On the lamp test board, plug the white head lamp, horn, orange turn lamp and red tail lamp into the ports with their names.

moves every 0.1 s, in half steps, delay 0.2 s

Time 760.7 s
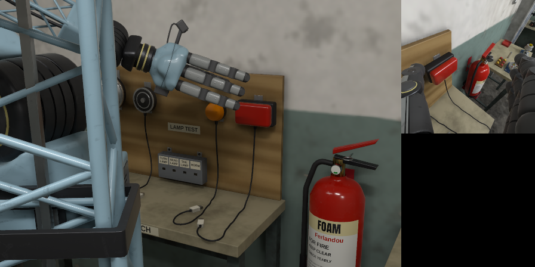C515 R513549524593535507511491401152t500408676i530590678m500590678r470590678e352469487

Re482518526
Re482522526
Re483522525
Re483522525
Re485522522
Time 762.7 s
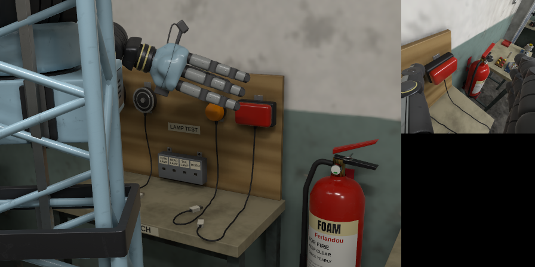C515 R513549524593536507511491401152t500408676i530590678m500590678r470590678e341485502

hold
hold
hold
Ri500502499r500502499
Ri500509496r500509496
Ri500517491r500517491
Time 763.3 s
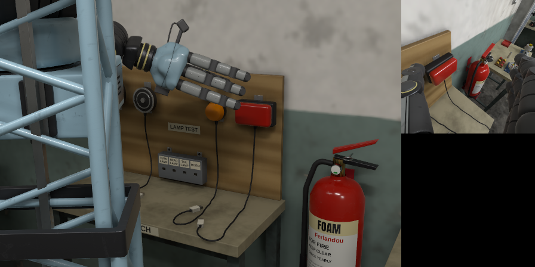C515 R513549524593536507511491401152t500408676i530590678m500590678r470590678e341485502

Ri500523488r500523488
Ri500519488r500519488
Ri500516489r500516489
Ri500510491r500510491
Ri500511490r500511490
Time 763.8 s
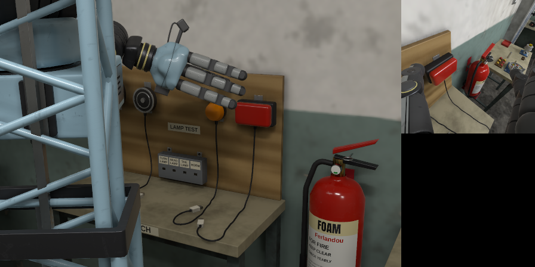C515 R513549524593536507511491401152t500407676i530615665m500590678r470615665e341485502

Ri500508493r500508493
R496504501501502502500t500503500i500505495m500498500r500505495
R487510507505506507500t500506500m500494500
R481514511507508513500t500509500m500491500
R478518514507510514500t500510500i500501499m500490500r500501499e543384514
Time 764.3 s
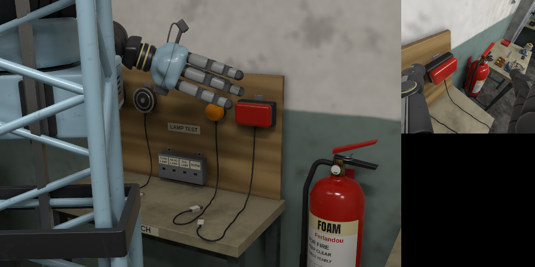C515 R512550524593537506509493401152t500411676i530624658m500587679r470624658e343478503

R474520516508510516500t500510499m500490499e551390512
R469522515511512517500t500509499m500490499e558388509
R467524514511512519500t500507500m500490500e564388507
R467524514511514519500t500506500m500490500e568398505
R466522512509514520500t500506500m500489500
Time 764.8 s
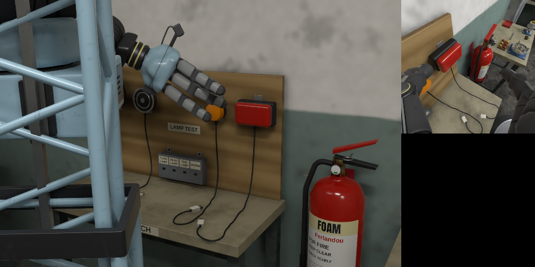C515 R504556528586550501500502400123t500425676i530625657m500571678r470625657e357449505

R466522512509512520500t500507500m500489500
R468524511512512521500t500508500m500489500
R465524510512514521500t500508499m500488500
R465522510509514520500t500509500m500488499
R465522510509512520500t500509500m500488494
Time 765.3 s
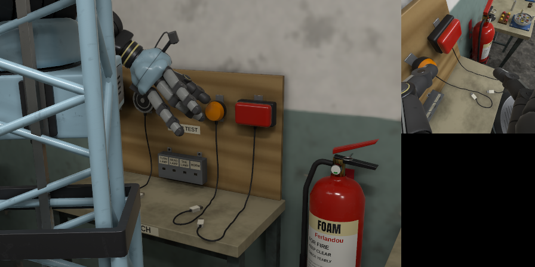C515 R494562531576565497486511402097t500434676i530625657m500554678r470625657e374429506

R465524510511512519500t500509500m500489489
R465522508511514519500t500509500m500489485
R465522508510514522500t500509500m500490488
R467522508510512522500t500509497m500490493
R467522510509512520500t500510492m500490498
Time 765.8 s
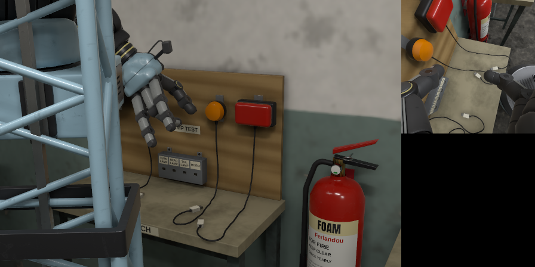C515 R484569534563577495472517406065t500446676i530625657m500534663r470625657e389417506

R465522510509514520500t500511487m500490499
R465522508512514521500t500511485m500495500
R467520508512512521500t500510489m500495500
R467520508509512520500t500509494
R466520512509512520500t500507498m500497500
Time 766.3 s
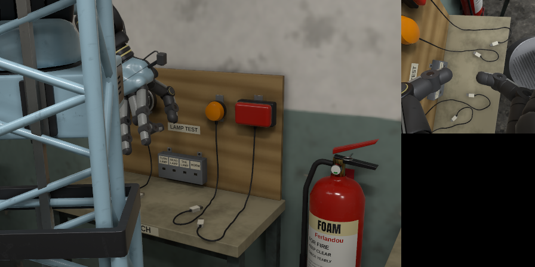C515 R475575536548588497457520412036t500464660i530625657m500523660r470625657e402411506

R468522511511514519500t500506500
R468520511512514521500t500505501
R469520513510512522500t500506501
R471522515510512522500t500505500
R472522516511512519500t500502500
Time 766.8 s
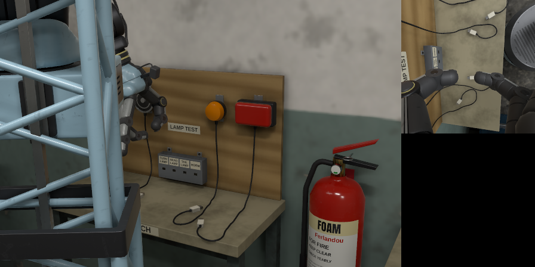C515 R465580540532595501444519420024t500473658i530625657m500520660r470625657e416407507

R470520517511512519500t500502498i500498502m500496498r500498502
R471520519512514521500t500501500i500500501m500499500r500500501
R474522522512514521500t500501499m500499499
R476522523509512520500t500502501m500502501
R475524526509512520500t500502500
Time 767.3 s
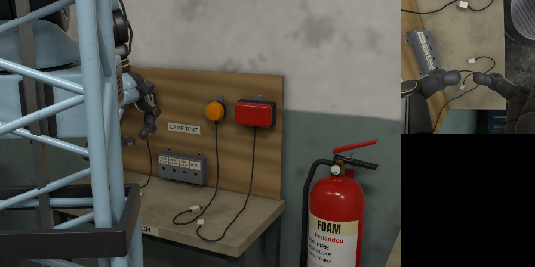C515 R457586545515599508431516430019t500476658i530625657m500518659r470625657e432408510

R478524527512512521500i500502498r500502498
R478526529512512521500
R479526531512512521500
R480528533512512521500
R482530534512512521500
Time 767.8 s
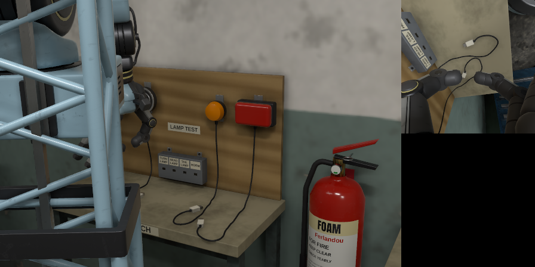C515 R451593553499599517421510440019t500478658i530623659m500520660r470623659e450412514

R483532536511512519500
R482534538511514519500
R483536540512514521500e595558515
R485538541512512521500e600564513
R490536538511510517500
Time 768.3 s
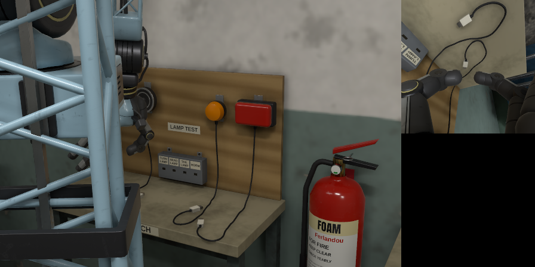C515 R445601564485595527413501451019t500478658i530623659m500520660r470623659e470424518

R489530529507508514500
R492518518506506511500
R498508505
R500502500
hold
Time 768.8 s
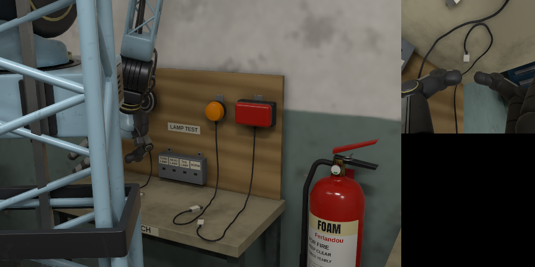C515 R443607571477591534410494457019t500478658i530623659m500520660r470623659e484435520

hold
R499516503
R496538508500498500500
R494556513
R496560512
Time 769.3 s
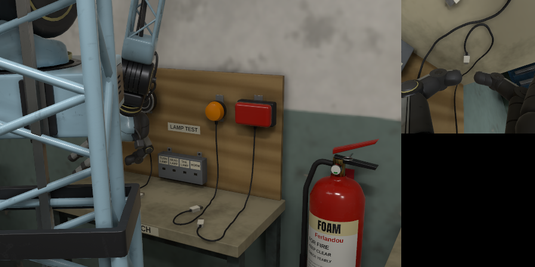C515 R443611571477591534410494456019t500478658i530623659m500520660r470623659e484438522

R494552508
R495538504
R499520503
R500506500
R500500500
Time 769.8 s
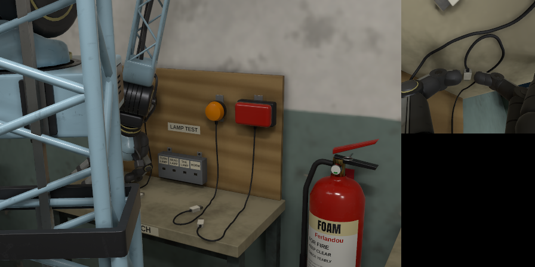C515 R442623574477591534411494456019t500478658i530623659m500520660r470623659e483449528

hold
Ri500502498r500502498
Rt500504500m500496500
R501498497t500505500m500495500
Rm500495500
R502500499t500504500m500495500
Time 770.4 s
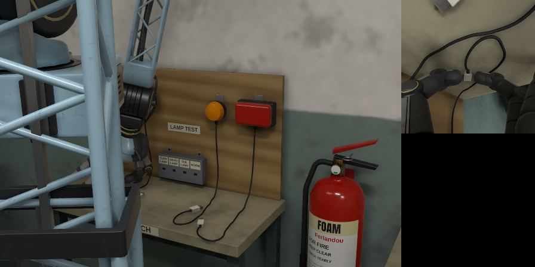C515 R442623574477591534410494456016t500479658i530622659m500518660r470622659e483449528

Rt500503500m500495500
Rt500499500m500499500
Rt500501498i500501499m500495497r500501499
Rt500503498i500499500m500493496r500499500
R500498500m500494497
R500494500
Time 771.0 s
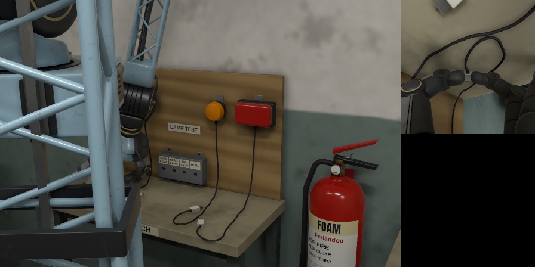C515 R442623573477591534410494456008t500482658i530621660m500514660r470621660e483449528

R501486496i500502498r500503498
R501476491r500503497
R506468487500504500500t500504498i500503498m500494497r500502498
R514468485499512498500t500505498i500502498m500493497r500499501
R522476484499520498500t500505497i500499500m500492496r500492506e487466488
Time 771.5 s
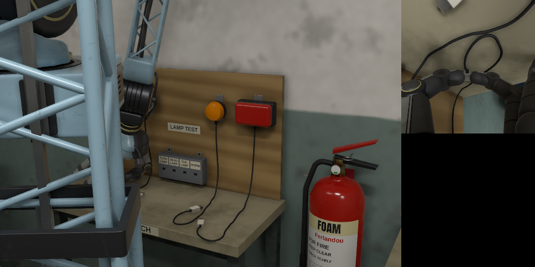C515 R442619572477591534410494456007t500482658i530616665m500513660r470618662e483445526

R526484482499528498500t500506497i500497502m500491496r500492506e485476493
R532490482499534498500i500492505m500490495r500495503
R531492485499536498500t500507497i500492505m500489495r500497502
R528494484497536497500t500508496i500493504m500489494r500497502
R529494485497534497500m500488493r500496503
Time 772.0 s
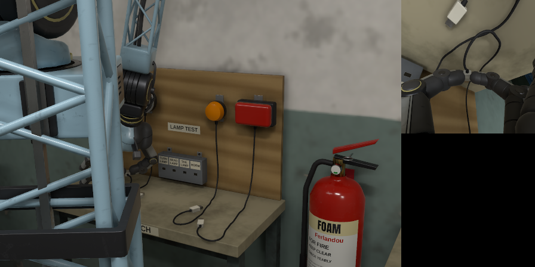C515 R449614568487592538402495479007t500483658i530611667m500513660r470611668e478438525

R529496485499534496500t500509495m500487493r500498501
R529496485499536496500m500486492
R529494485499536496500t500510494m500485492e472490504
R529494485499536496500i500499501m500485491r500498501
R531494485499536496500
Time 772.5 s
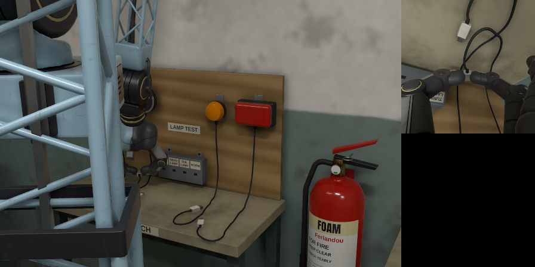C515 R457613564501592539401496512007t500483658i530607670m500513660r470608670e471435525

R531494487499534496500t500511493i500498501m500483490r500497502
R532496489499532498500
R531498493499530498500t500512493i500497502m500482489r500497501
R530500502497522499500
R530500513497510499500t500513492i500497502m500480488r500497501
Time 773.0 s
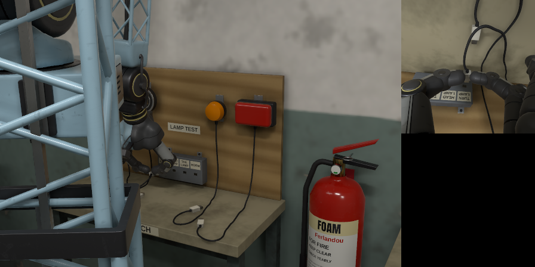C515 R466611560515592536410498543007t500483658i530605671m500513661r470605671e465433526

R524500513i500496502r500497502
Rt500510494i500494503m500485492r500494503
Rt500508495i500494503m500488494r500493503
Ri500495502
Rm500488493
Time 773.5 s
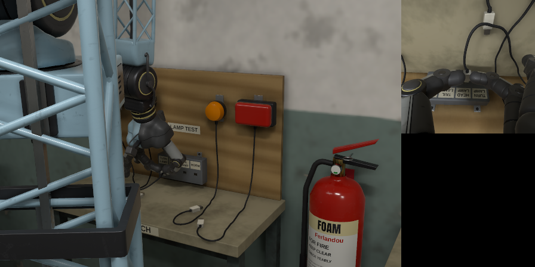C515 R471611562518593533413499549006t500483659i530599674m500513661r470599674e465433526

Rr500499501
R503502501
R508504504499500503500
R513506506498500505500
R513504506498500505500
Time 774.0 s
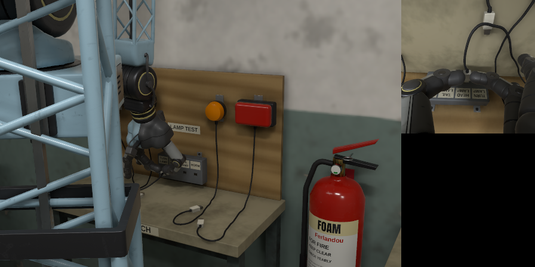C515 R472612562517593533413499549006t500483658i530595676m500513661r470595676e466433526

R508504506499500504500
R507502508
R507500508501500502500
R505500509
R503500508
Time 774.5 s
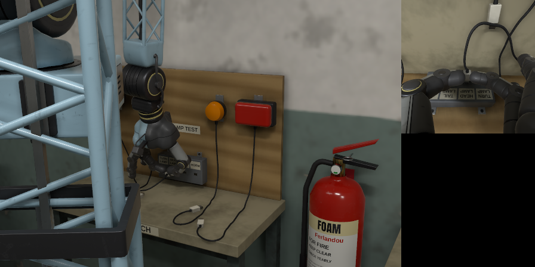C515 R475613564514594532413496549006t500483658i530595676m500513661r470595676e470434525

R503500508t500509495m500487493
R505500507t500510494m500484491
R505500507t500512493m500482489
R502500506t500513492m500480487
R502500506i500499501m500481488r500499500
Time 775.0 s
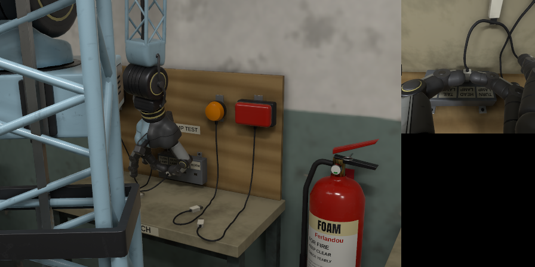C515 R475613565514594532413496549006t500483658i530595676m500513661r470595676e470434525

R503500508m500480487
R505500509t500515491m500477485
R505500509t500516490m500475483r500501500
R506500511
R506500511
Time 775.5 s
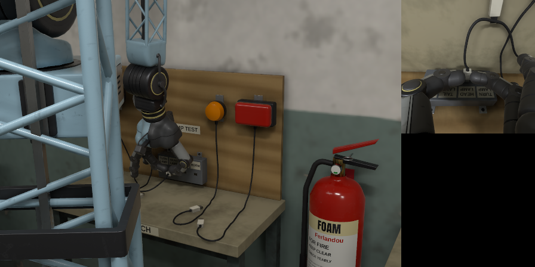C515 R476613566514594532413496549006t500483658i530594677m500513661r470594676e470434525

R507500513
hold
hold
hold
hold
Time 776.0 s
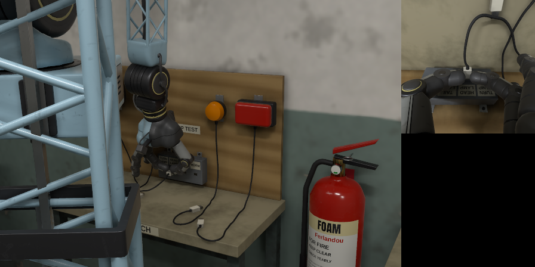C515 R476613567514594532413496549006t500483658i530594677m500513661r470595676e470434525

hold
hold
R501500504
hold
R502500506
hold
R505500507
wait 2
R505500509
hold
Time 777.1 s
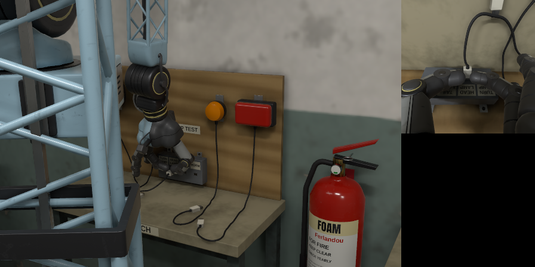C515 R476613567514594532413496549006t500483658i530594677m500513661r470595676e470434525

R506500511
R507500513
hold
R505502509
hold
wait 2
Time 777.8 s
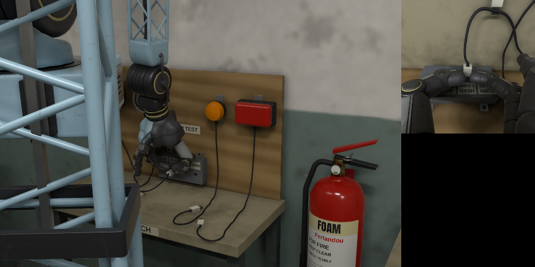C515 R477613569514594532413496549006t500483658i530594677m500513661r470595676e470435526

hold
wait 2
R501500502t500515491i500503498m500477485r500503499
Rt500508495i500515492m500488492r500509496
Rt500499499i500524486m500501498r500518490
Rt500496500i500521486m500506499r500525483
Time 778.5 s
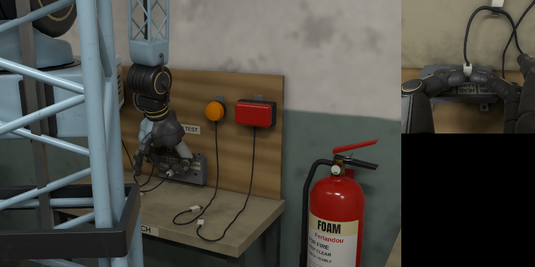C515 R477613569514594532413496549006t500483659i530596676m500513661r470596676e470435526

R501500502500500500500i500515489m500507500r500521485
R497500497t500496500i500510492r500513489
R493500486502502495500t500498500m500502500e496500501
R486500473506502492500e487502505
R485504469507502489500r500505496e480508509
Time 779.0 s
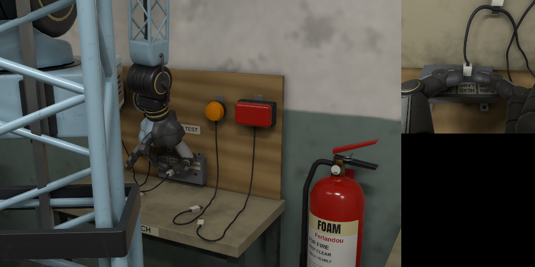C515 R477613569514593533413496549016t500479658i530624658m500519660r470623658e470435526

R487508475507502489500r500505496e479514514
R493508486e487510511
Rr500502498
hold
R500500500
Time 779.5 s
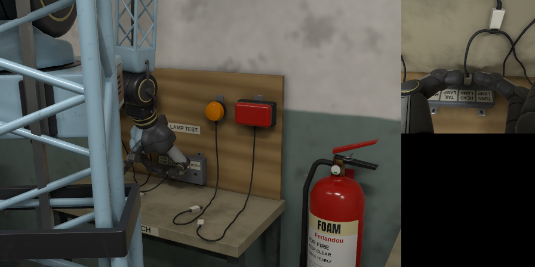C515 R474614563522591537414500550017t500479658i530625657m500519660r470624657e466437528

Rt500502500m500498500
Rt500505500m500495500
R499498498t500505500
Rt500504500m500495500
Rt500504500m500495500
Rt500504500m500495500
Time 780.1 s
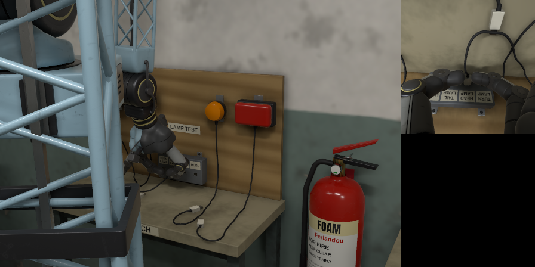C515 R474614563522591536414500550008t500483658i530625657m500514660r470625657e466436528

Rt500504500m500495500
Rt500504499m500495500
Rt500505499m500495500
Rm500495500
Rt500505500m500495500
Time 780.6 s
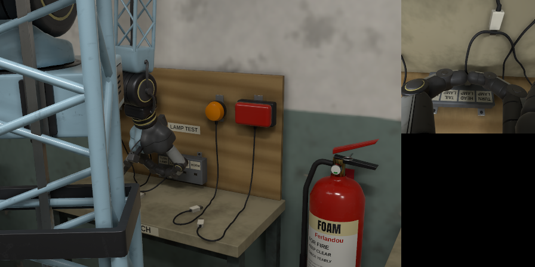C515 R474614563522591536414500550000t500487659i530625657m500508660r470625657e466436528

Rt500505499
R501502504t500506499
R506500511t500507498
R510500516t500504497m500494497r500499501
R514500521t500508494i500497503m500486492r500495504
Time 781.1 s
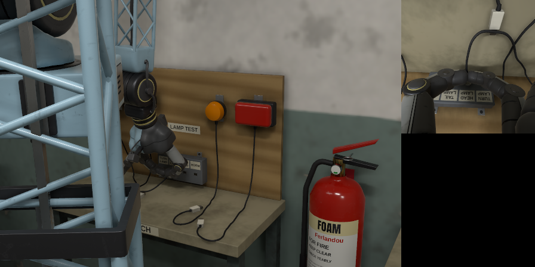C515 R474614563521591536414500550000t500489660i530625657m500507662r470625657e466436528

R516500526t500513490i500493506m500478485r500493506
R517502530t500517489i500491508m500474482r500493506
R518502534i500492506m500475483r500492506
Rt500516490i500492506r500492506
Ri500493505m500476484r500492506
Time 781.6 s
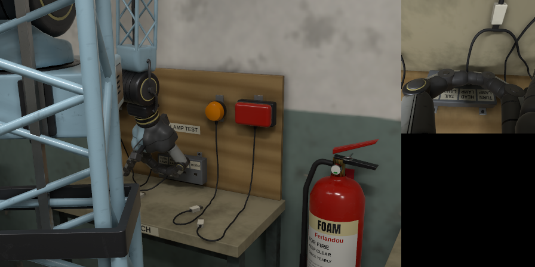C515 R475614564521591536414500550000t500490657i530616664m500506659r470617664e466436528

Rr500492505
Rr500492505
R511500524t500515491i500503498m500476485r500495503
R502484506t500509494i500505496m500484490r500503498
R488466483t500498498i500509493m500501497r500513491
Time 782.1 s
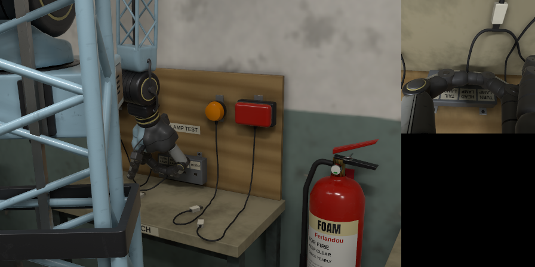C515 R475614564521591536414500550000t500489657i530606671m500506659r470605672e466436528

R459460451499494504500t500489500i500516488m500513500r500515489
R438462433500488506500i500516487m500514501r500514489e515462471
R433484431501486508500t500491501i500512490m500511502r500510492
R434506434500484511500i500509492
R445518447501488508500i500507494
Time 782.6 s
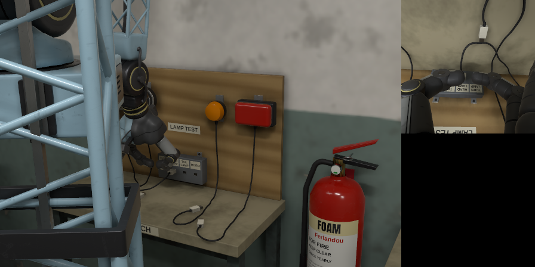C515 R464606553516591538410497544015t500480658i530618663m500518660r470622659e467428523

R459522464499492504500
R479516482i500505496
hold
R499500498501500502500i500501499
hold
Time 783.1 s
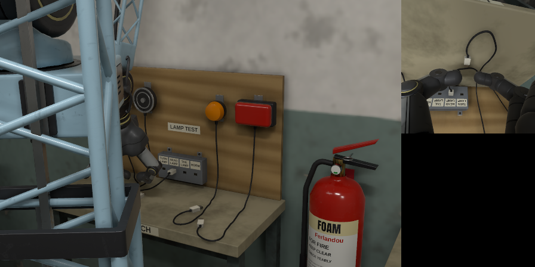C515 R455609545510592539408494538019t500478657i530624657m500520660r470625657e469433525

hold
R502522506500504500500
R504544511500508500500e504546524
R504556516500508500500e506558530
R503552514500506500500e505554526
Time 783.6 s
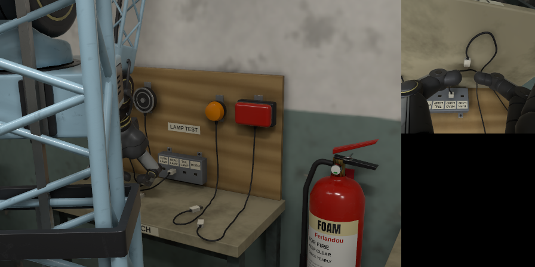C515 R456614546510592539409493541019t500477658i530625657m500520660r470625657e471438527

R501540510e505542520
R500528506e505530513
R501512502
hold
hold
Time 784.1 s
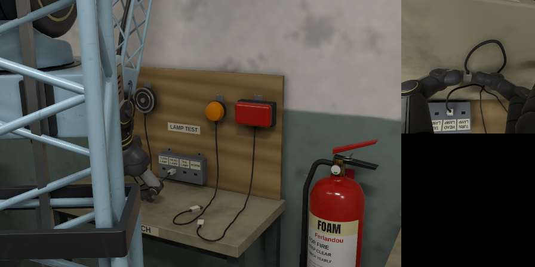C515 R456624548511592538410493544019t500477658i530625657m500520660r470625657e472448532

R500500500
Rt500502500m500498500
Rt500505500m500495500
R500498500
Rt500504500m500495500
R500498500t500503500m500495500
Rt500499500m500499499
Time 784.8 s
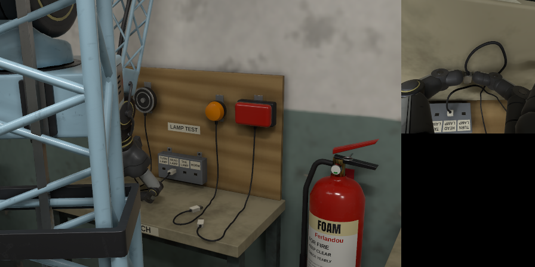C515 R456623548511592538410493543011t500481658i530625657m500516660r470625657e472447532

Rt500501499i500498502m500495497r500498502
Ri500496503m500496497r500497503
Rt500504498m500495498r500496503
R500498500i500497502
R499492498i500496503r500498502
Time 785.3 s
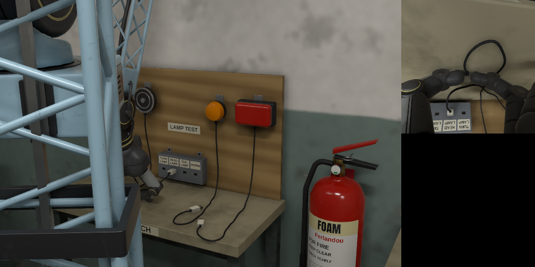C515 R456623548511592538410493543009t500481658i530622660m500514660r470623659e472447532

R500484489r500496503
R501472480
R500450481r500498501
R504434488499500498500i500499501r500499500e488428466
R536440500497498497500e502428459
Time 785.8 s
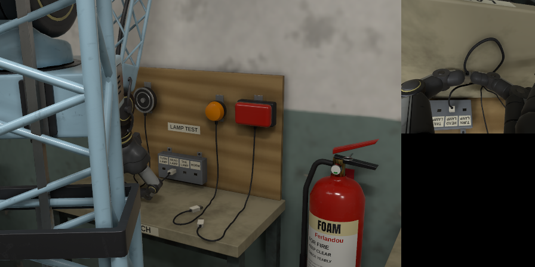C515 R456619545511592538410493544008t500482658i530617663m500514660r470617663e471441529

R572456510495498498500e524442455
R598478520495498498500e542464462
R606494524494498496500e549484470
R598508524494498496500e547502483
R583518525495498498500e540516492
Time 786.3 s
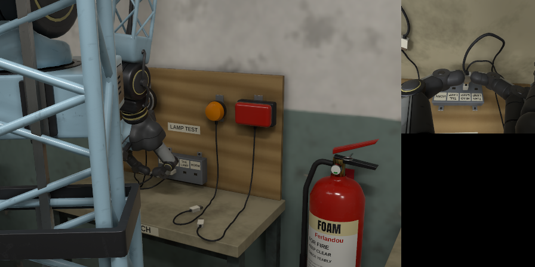C515 R472607547513593536409496542008t500482658i530617664m500514660r470616663e478428519

R555528523e529528504
R527532516e517534513
R508522510
hold
hold
